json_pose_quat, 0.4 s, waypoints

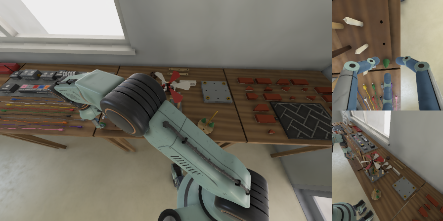R 358 516 115, -1 -1 -100, -69 72 0, 44, tips 0 -30 147, 26 15 147, -26 15 147. Base. Camera 41 201 672, 51 -7 -86, -15 -99 0
{"arm": {"position": [0.358, 0.516, 0.115], "rotation": [0.007, 0.374, -0.928, 0.001], "gripper": 0.044, "thumb": [0.000, -0.030, 0.147], "index": [0.026, 0.015, 0.147], "middle": [-0.026, 0.015, 0.147]}, "base": [0.000, 0.000, 0.000]}

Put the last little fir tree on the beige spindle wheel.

{"arm": {"position": [0.372, 0.548, 0.094], "rotation": [0.000, 0.381, -0.925, -0.002], "middle": [-0.025, 0.015, 0.147]}}
